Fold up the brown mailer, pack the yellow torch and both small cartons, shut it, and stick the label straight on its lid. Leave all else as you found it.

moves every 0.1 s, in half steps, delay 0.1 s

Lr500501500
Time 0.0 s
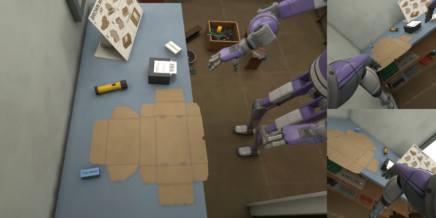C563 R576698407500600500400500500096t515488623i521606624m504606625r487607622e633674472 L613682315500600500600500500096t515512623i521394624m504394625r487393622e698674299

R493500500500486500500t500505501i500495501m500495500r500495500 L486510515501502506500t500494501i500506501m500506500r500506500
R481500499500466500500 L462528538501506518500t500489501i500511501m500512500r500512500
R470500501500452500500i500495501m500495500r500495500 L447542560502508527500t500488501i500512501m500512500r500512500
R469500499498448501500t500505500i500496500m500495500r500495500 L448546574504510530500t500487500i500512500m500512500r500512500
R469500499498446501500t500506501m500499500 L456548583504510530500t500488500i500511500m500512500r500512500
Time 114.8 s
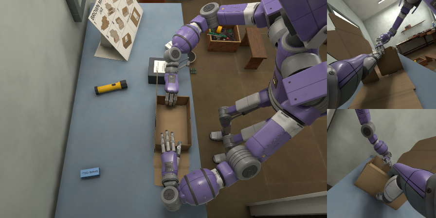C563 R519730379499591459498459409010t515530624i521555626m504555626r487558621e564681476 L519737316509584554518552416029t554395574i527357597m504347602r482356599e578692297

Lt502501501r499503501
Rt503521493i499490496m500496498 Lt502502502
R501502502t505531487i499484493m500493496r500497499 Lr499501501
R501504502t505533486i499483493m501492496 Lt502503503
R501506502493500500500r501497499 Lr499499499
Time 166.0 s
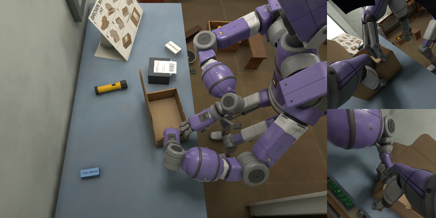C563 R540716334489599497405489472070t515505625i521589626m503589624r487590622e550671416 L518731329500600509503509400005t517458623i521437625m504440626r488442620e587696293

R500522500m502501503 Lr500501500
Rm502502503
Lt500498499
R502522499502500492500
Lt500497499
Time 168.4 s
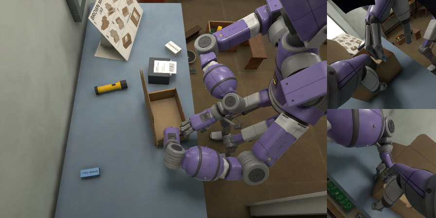C563 R541717335483598495405483473071t515504625i521589626m505591625r487590622e552676417 L518731330499600509503509400013t515467624i521439626m504440625r488439622e586695293

Rm499497499
hold
Rm499496498
R501504502t500495500i500504500m499499499r500505500 Lt500502501i499499500m500497501r500498500
R501482502 Lt500508501i499493500m500491501r500492500
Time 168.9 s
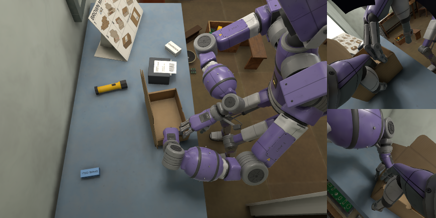C563 R540717334484599495405484473074t515504625i521590626m504594626r487590622e551675417 L518731329500600509503509400013t515467624i521439626m504440625r488439622e586695293

R500454504 L498500501t500513500i499485499m500486500r500487500
R495444528501496497500 L498500504t500517500i500482500m500485500r500486500
R492456562501492497500e477476564 L499498503t500518500i501482500m500483500r500487500
R485478594502490496500m501500500e476484599 L501472502t500513500m500488500r500487500
R482494605502490496500e484490613 L500436500
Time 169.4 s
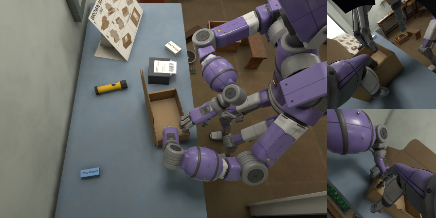C563 R539708340486599495406486470080t515499625i521594626m503594626r487595622e549671422 L518731330500600509503509400050t515485625i521420625m504421626r487422622e586695293

R484504608502488496500e496496625 L500414500
R482504609502488496500e505492629 L500408500
R482504609502488496500e517488629 L502408492498498501500
R483504611502488496500e529484631 L506404478498496504500e493460472
R483504611502488496500e540482629 L511402463498494508500e505446456
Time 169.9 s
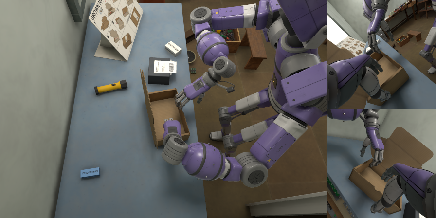C563 R535707370490599496409489459080t515499625i521594626m504594626r487595622e550668461 L518708329498600508504508400063t515492625i521414625m504414626r487413622e582687289

R482504609502488496500e552478627 L515402454496494509500e511444452
R484504608502488496500e563474621 L517402449494494510500e516438452
R482504609502488496500e572470613 L513402446494492510500e516436456
R482506609502488496500e581468604 L500406444494490513500
R482504609502488496500e586466593 L486410443495490515500e499440478
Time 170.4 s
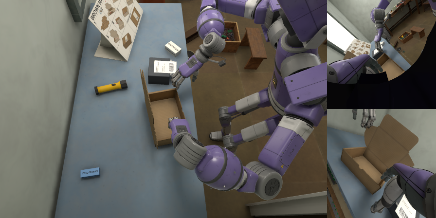C563 R531708398493600497414492449080t515499625i521594626m504594626r487595622e567661491 L521683316489599503510504401063t515492625i521414625m504414626r487413622e585672277

R483504611502488496500e589466583 L452438454494490513500e478448494
R482506609502490496500e586466568 L422478469494490513500
R481506610502490496500 L400514486494492510500
R481504608501488497500 L395534498495496507500
R482504612503488498500 L394548504495496507500
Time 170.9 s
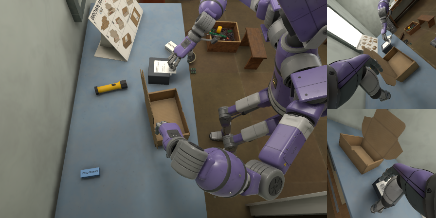C563 R528709424496600498419495441080t515499625i521594626m504594626r487595622e586654505 L506673307479598498517502401063t515492625i521414625m504414626r487413622e578664279

R482504612503488498500 L397550506495496507500
R482504609502486496500 L430536506
R484504608502486496500 L470518504498498504500
R486504607502488496500
R487504605503488498500
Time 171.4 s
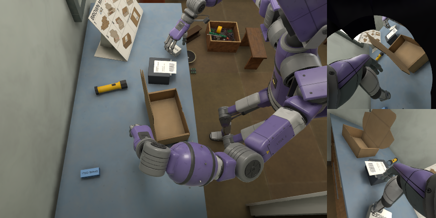C563 R524710453499600499426498433080t515499625i521594626m504594626r487595622e602650512 L486682308475597495519500402063t515492625i521414625m504414626r487413622e566662290

R489502573502492499500
R495502531
R499502505502498499500
R501500497
hold
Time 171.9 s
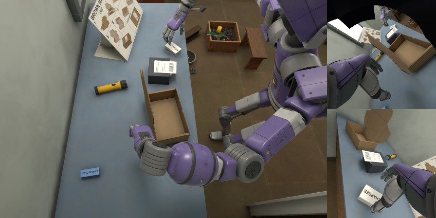C563 R522711468500600500430500428080t515499625i521594626m504594626r487595622e605649513 L486682308475597495520500402063t515492625i521414625m504414626r487413622e567663290

hold
hold
hold
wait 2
R500518500t500502500i500496500m500496500r501496500
R500534500500502500500t500503500m500495500
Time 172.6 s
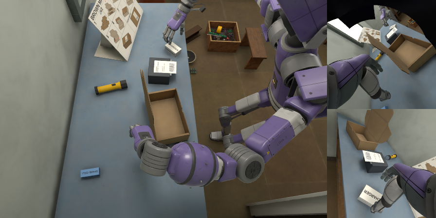C563 R522711468500600500430500428080t515499625i521594626m504594626r487595622e605649513 L486682308475597495520500402063t515492625i521414625m504414626r487413622e567663290

R499542498i500496500r500496500
R497540499500502500500t500503500i500496500m500495500r500496500
R497538499500502500500i500496500m500495500r500496500
R500538500t500502500i500496500m500495500r500495500
R500534500t500502500i500495500m500495500r500495500
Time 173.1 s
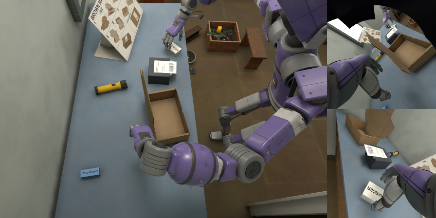C563 R522721467500600500429500430068t515503625i521587626m504586626r488588622e603651512 L486682308475597495520500402063t515492625i521414625m504414626r487413622e567663290

R500534500t500502500m500495500r500495500
R500530500t500502500i500495500m499495500r500495500
R500528500t500502500i500495500m499495500r500495500
R500522500t500502500i500495500m500494500r500495500
R500518500t500502500i500495500m500500499r500495500
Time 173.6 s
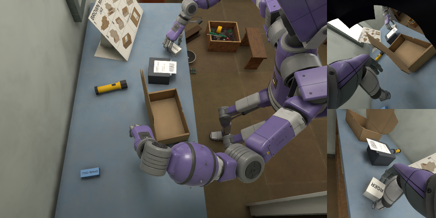C563 R522729467500600500429500430058t515506625i521579626m504578626r488580622e601653511 L486682308475597495520500402063t515492625i521414625m504414626r487413622e567663290

R502514499t500503500i500495500m500502500r500495500e495496499
R500514500i500495500r500495500
Rt500503500i500499500m500501500r500495500
Rt500504500i500501500r500495500
Rt500504500r500494500
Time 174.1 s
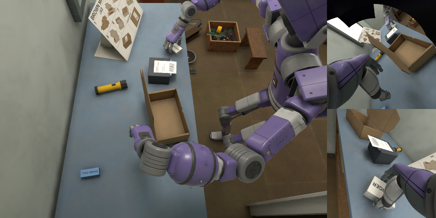C563 R522732467500600500429500430052t515509625i521574626m504579625r488572622e599654511 L486682308475597495520500402063t515492625i521414625m504414626r487413622e567662290

Rt500502500i500497500m500499500r500499500 L501498502
R500500500t500507499i500494499m500498500r500499499
Rt500512499i500492499m500496500 L500500500
Rt500512499i500493499r500497499
Rt500514498i499490498m500495499
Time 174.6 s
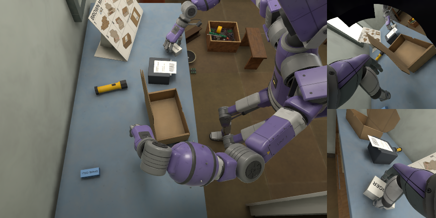C563 R522732467500600500429500430047t516512625i521572626m504575625r487572622e599654511 L487682308475597495520500402063t515492625i521414625m504414626r487413622e567663290

Ri499489498m500496499
hold
Rt500514499
hold
hold
R500474500
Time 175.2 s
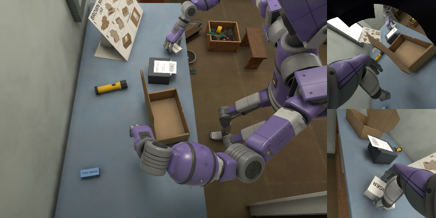C563 R522732467500600500429500430045t516512625i521572625m504573625r487571622e599654511 L486682308475597495520500402063t515492625i521414625m504414626r487413622e567663290

R500444500
R501412497
R499398487500502500500
R496406456500508500500
R494432422500512500500
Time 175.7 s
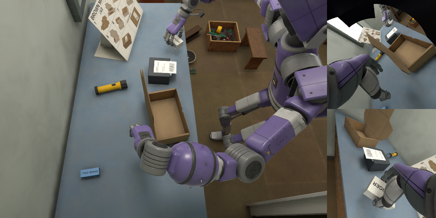C563 R521714466500600500428500430045t516512625i521572626m504573625r487571622e603650512 L487682309475597495520500402063t515492625i521414625m504414626r487413622e567662290

R491462397500516500500
R491484388500518500500
R491496380499520498500e422510469
R490500383497520499500e418510462
R491500380498520501500e412514451
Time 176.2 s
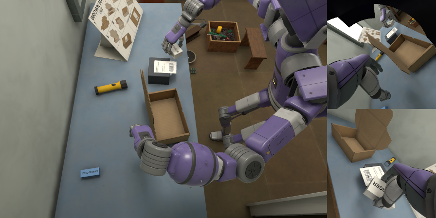C563 R519707439500600501419501442045t516512625i521572626m504573625r487571622e591651508 L486682309475597495520500402063t515492625i521414625m504414626r487413622e567663290

R491500380498520501500e407516438
R489498381500520500500
R491500380500520500500
R491500385498520501500
R492500382498520501500
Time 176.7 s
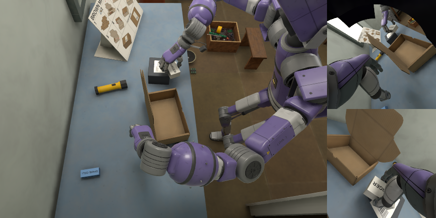C563 R516707408500600500410500457045t516512625i521572626m504573625r487571622e568655492 L486682308475597495520500402063t515492625i521414625m504414626r487413622e567663290

R490498383500520500500e427512390
R490500383500518500500e437508382
R491500380500518500500e445506372
R493500388500518500500e459508381
R496498429e477504421
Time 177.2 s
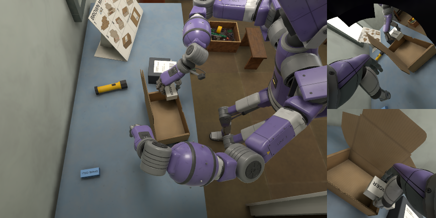C563 R513707378501600500404501473045t516512625i521572626m504573625r487571622e549659464 L486682309475597495520500402063t515492625i521414625m504414626r487413622e567663290

R498498473499504503500e493500472
hold
hold
hold
hold
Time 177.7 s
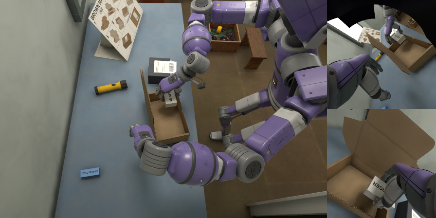C563 R513707372500600500403500477045t516512625i521572626m504573625r487571622e546659454 L486682308475597495520500402063t515492625i521414625m504414626r487413622e567663290

R498532501
R498562501
R500580500
R502572499
R502566499e508530493
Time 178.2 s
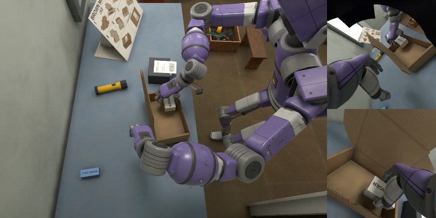C563 R512719372500600500403500477045t516512625i521572626m504573625r487571622e547665453 L486682308475597495520500402063t515492625i521414625m504414626r487413622e567663290

R503562501e507526496
R500544500
R500530500
R498512501
R500504500
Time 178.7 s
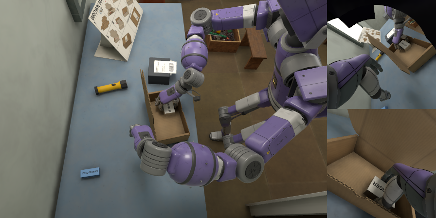C563 R512731372500600500403500477045t516512625i521572626m504573625r487571622e549672452 L486682308475597495520500402063t515492625i521414625m504414626r487413622e567663290

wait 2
Rt500507499i500495499m500499500r500499500
Rt499500500i500499500m500499500r500499500
Rt500499500i500501500m500501500r500501500
Rt500499500i500502500m500502500r500502500
Rt500499500i500503500m500503500r500503500
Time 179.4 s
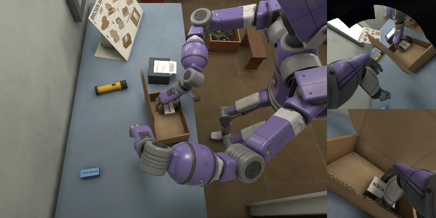C563 R512731372500600500403500477048t515510625i521573626m504573625r487571622e549672452 L486682308475597495520500402063t515492625i521414625m504414626r487413622e567663290

Rt500498500i500503500m500504500r500503500
Rt500493500i500512500m500510500r500512500
Rt500496500m500510501r500512500
Rt500499500
Rt500503500i500502500
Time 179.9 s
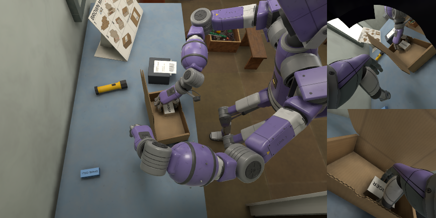C563 R512731372500600500403500477064t515505625i521584626m504583625r487583622e549672452 L486682308475597495520500402063t515492625i521414625m504414626r487413622e567663290

Rm500501500
R500498500
R500474500
R500430500
R499396503500498500500e485444511
R497380506500494500500e486432515
